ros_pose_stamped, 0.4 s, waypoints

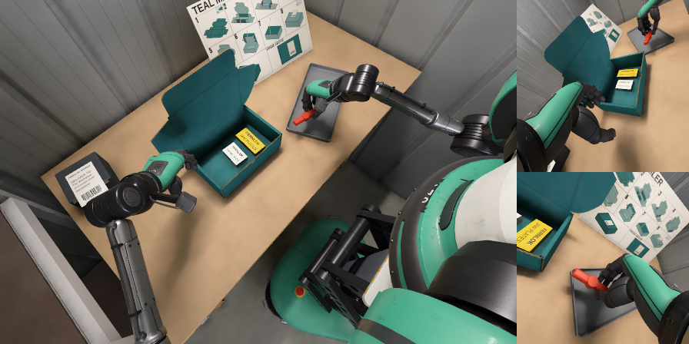R 423 -231 882, 1 2 -100, 97 -25 1, 13, tips 15 31 125, 21 60 126, 3 60 126, -13 53 122, -28 55 109. L 495 184 962, -4 -14 -99, -57 82 -10, 60, tips 15 -10 124, 21 -84 125, 4 -84 125, -12 -85 122, -27 -87 109. Base. Camera 213 249 1504, 29 -32 -90, -75 -66 -1
right_pose: {position: {x: 0.4232, y: -0.2313, z: 0.8818}, orientation: {x: -0.791, y: -0.612, z: -0.010, w: 0.002}}
right_gripper: {position: 0.0133}
right_thumb: {thumb_x: 0.0149, thumb_y: 0.0314, thumb_z: 0.1247}
right_index: {index_x: 0.0207, index_y: 0.0597, index_z: 0.1261}
right_middle: {middle_x: 0.0035, middle_y: 0.0598, middle_z: 0.1257}
right_ring: {ring_x: -0.0128, ring_y: 0.0535, ring_z: 0.1222}
right_little: {little_x: -0.0276, little_y: 0.0551, little_z: 0.1094}
left_pose: {position: {x: 0.4955, y: 0.1841, z: 0.9615}, orientation: {x: 0.295, y: -0.953, z: 0.063, w: 0.038}}
left_gripper: {position: 0.0596}
left_thumb: {thumb_x: 0.0146, thumb_y: -0.0096, thumb_z: 0.1244}
left_index: {index_x: 0.0210, index_y: -0.0843, index_z: 0.1253}
left_middle: {middle_x: 0.0038, middle_y: -0.0842, middle_z: 0.1253}
left_ring: {ring_x: -0.0124, ring_y: -0.0845, ring_z: 0.1215}
left_little: {little_x: -0.0273, little_y: -0.0868, little_z: 0.1092}
base: {forward: 0.0000, left: 0.0000, turn_left: 0.000}

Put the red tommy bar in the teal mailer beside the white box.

right_pose: {position: {x: 0.4562, y: -0.2170, z: 0.8950}, orientation: {x: -0.633, y: -0.774, z: -0.020, w: 0.002}}
right_gripper: {position: 0.0000}
right_thumb: {thumb_x: 0.0151, thumb_y: 0.0395, thumb_z: 0.1228}
right_index: {index_x: 0.0203, index_y: 0.0547, index_z: 0.1249}
right_middle: {middle_x: 0.0037, middle_y: 0.0572, middle_z: 0.1247}
right_ring: {ring_x: -0.0127, ring_y: 0.0530, ring_z: 0.1221}
right_little: {little_x: -0.0276, little_y: 0.0555, little_z: 0.1095}
left_pose: {position: {x: 0.4955, y: 0.1841, z: 0.9616}, orientation: {x: 0.295, y: -0.953, z: 0.064, w: 0.038}}
left_gripper: {position: 0.0600}
left_thumb: {thumb_x: 0.0147, thumb_y: -0.0093, thumb_z: 0.1244}
left_index: {index_x: 0.0209, index_y: -0.0845, index_z: 0.1253}
left_middle: {middle_x: 0.0038, middle_y: -0.0843, middle_z: 0.1253}
left_ring: {ring_x: -0.0124, ring_y: -0.0853, ring_z: 0.1216}
left_little: {little_x: -0.0273, little_y: -0.0867, little_z: 0.1092}
base: {forward: 0.0002, left: -0.0001, turn_left: 0.000}
